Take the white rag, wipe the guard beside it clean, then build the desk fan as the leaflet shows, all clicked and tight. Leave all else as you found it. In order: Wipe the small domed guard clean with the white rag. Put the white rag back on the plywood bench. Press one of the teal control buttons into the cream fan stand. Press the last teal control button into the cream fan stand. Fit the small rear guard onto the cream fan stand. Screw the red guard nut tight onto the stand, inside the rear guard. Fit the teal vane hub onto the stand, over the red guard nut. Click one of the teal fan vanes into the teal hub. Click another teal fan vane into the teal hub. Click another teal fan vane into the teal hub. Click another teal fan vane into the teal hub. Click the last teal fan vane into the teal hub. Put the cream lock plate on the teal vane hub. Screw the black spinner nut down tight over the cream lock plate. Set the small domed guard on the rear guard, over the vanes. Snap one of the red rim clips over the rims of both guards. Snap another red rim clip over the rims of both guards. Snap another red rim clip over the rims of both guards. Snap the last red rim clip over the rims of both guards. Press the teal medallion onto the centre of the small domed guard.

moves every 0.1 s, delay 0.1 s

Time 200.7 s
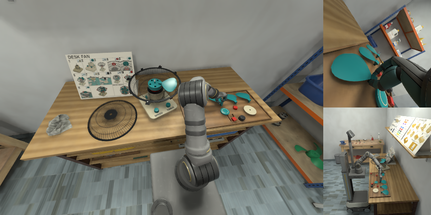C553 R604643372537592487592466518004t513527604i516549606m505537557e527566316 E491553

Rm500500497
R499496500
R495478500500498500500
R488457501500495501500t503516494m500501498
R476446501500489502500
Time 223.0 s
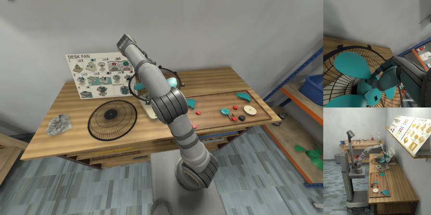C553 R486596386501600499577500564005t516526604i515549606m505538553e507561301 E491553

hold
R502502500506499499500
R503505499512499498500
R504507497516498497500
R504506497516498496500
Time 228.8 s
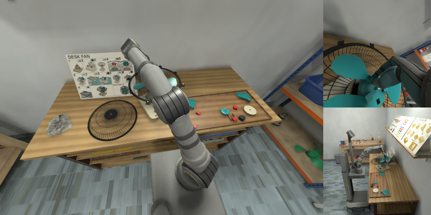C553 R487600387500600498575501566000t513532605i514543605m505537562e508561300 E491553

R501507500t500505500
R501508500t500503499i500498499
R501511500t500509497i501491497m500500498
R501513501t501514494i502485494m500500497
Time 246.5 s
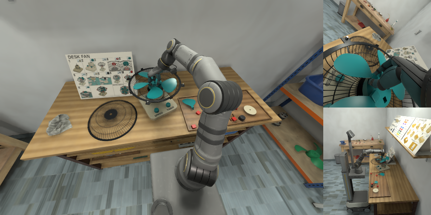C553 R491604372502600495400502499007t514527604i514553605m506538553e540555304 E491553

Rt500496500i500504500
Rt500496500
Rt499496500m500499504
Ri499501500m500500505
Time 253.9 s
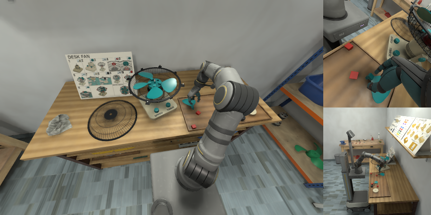C553 R555633365537592487408535482018t513518605i513561606m505537562e553558304 E491553

R496510498
R493519496
R494523496499501500500
R497520498
R500516500
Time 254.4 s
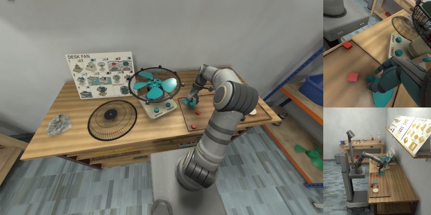C553 R553639363537592487408535483018t513518605i513561606m505537562e553559305 E491553

R500511500
R500506500
hold
hold
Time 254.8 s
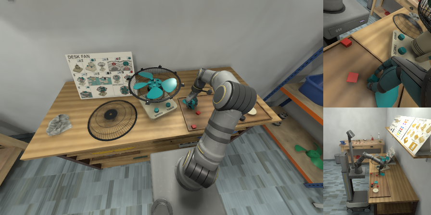C553 R553643363537592486408534483018t513518605i513561606m505537562e553560306 E491553

Rt500503500i500496500
Rt500505500i500494500
Rt500505500i500494500
Rt500505500i500494500
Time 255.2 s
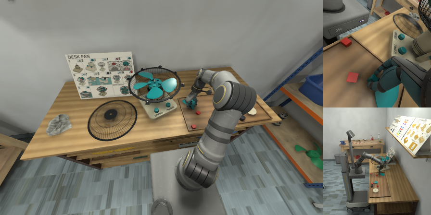C553 R553643363537592486408534483012t513522605i513556606m505537562e553560306 E491553

Rt500505500i500494500
Rt500504500i500494500
Rt500505500i501493500
Rt500504499i501495499
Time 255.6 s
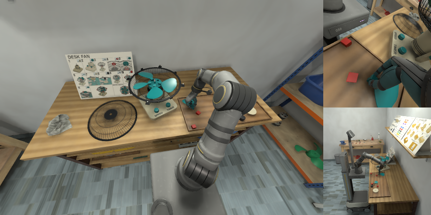C553 R553643363537592486408534483006t513525605i513551606m505537562e553560306 E491553

Rt501510497i502490496m500500498
Rt501516494i502484493m500500497
Rt501517494i502484493
Rt502518494i503483494m500500497
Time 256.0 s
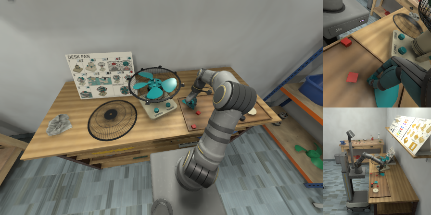C553 R553643363537592486408534483004t513527605i513550605m505537560e553560306 E491553

hold
Rm500500497
Ri503483493
hold
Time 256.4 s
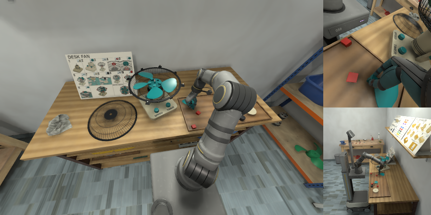C553 R553643363537592486408534483004t513527605i515550606m505537557e553560306 E491553

R501498500m500500498
R501490500
R501481500
R504473500m500500498
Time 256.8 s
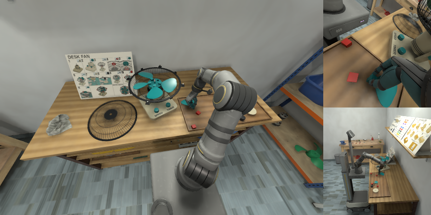C553 R553640363537592486408534483004t512527605i517549606m505537555e553559305 E491553

R507468500
R506458500t505517494m500501498
R503448500
R501441501t507517494
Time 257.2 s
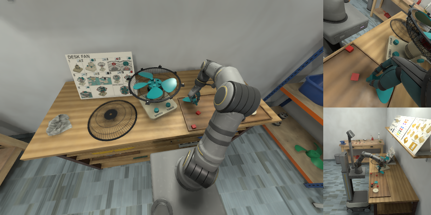C553 R555626363537592487408534483004t512527604i518549606m505538553e551556302 E491553

R500439501
R500439501500500500500
R497440501500501500500
R486447506501505502500
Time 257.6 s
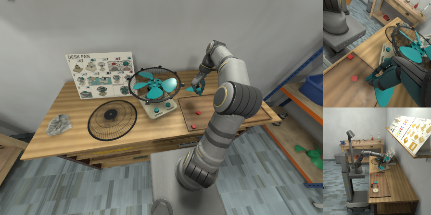C553 R555603364537592487408535483004t514527605i518549606m505538553e550555300 E491553

R474456511501511505500
R463469516502515507500
R457480518503518508500
R454488519504518509500
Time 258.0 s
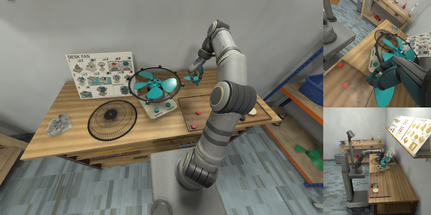C553 R543591368528595484404528499004t515527605i518549606m505538553e548556303 E491553

R453492519505519509500
R454495519506519508500t505517494i499482492
R454497519507519508500
R454498518507519507500
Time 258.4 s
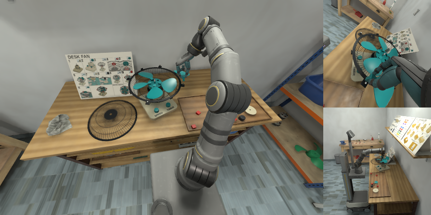C553 R526588375515598486404518523004t516527605i519549606m505538553e545555302 E491553

R454498518507519507500
R454499518508519506500
R455500518508519506500
R456505517509519505500
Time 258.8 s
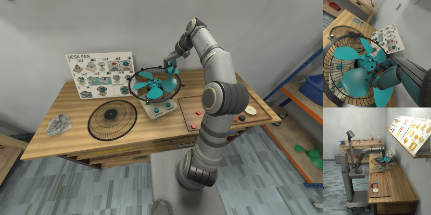C553 R509588382505600492412508546005t517527605i519549606m505538553e540553300 E491553

R458511516508518505500
R470516512506513503500
R484518507504507502500
R495514503502503501500
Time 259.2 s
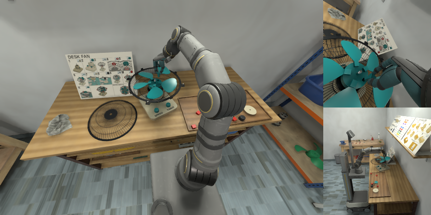C553 R497593386500600499421501561005t517527605i519549606m505538553e537552297 E491553

R499508501
hold
hold
hold
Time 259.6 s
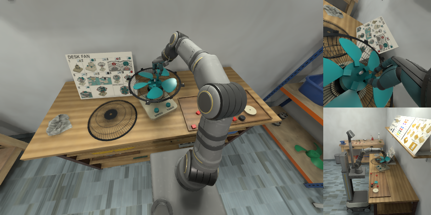C553 R496595386500600500421500562005t517527605i519549606m505538553e537552297 E491553

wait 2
R499501500504502494500
R497503500507504487500
R496504500509505483500
R496504500510505482500
